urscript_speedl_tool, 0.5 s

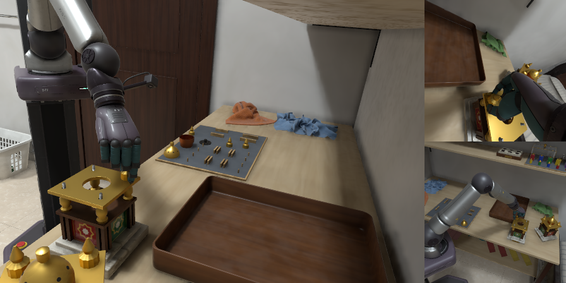R -153 303 562, -1 100 -1, 54 0 -84, 16, tips 15 26 124, 16 68 126, 6 45 69, -10 41 62, -21 41 56. Camera 472, 3 37 93, 100 -8 0

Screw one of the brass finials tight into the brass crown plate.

speedl(in_tool([0.000, 0.000, 0.000, 0.00, 0.00, 0.00]), a=5)
rq_move(255)
set_thumb([-0.006, 0.034, -0.001])
set_index([0.011, -0.032, -0.004])
set_middle([0.000, 0.000, 0.000])
set_ring([0.000, 0.000, 0.000])
set_little([0.000, 0.000, 0.000])
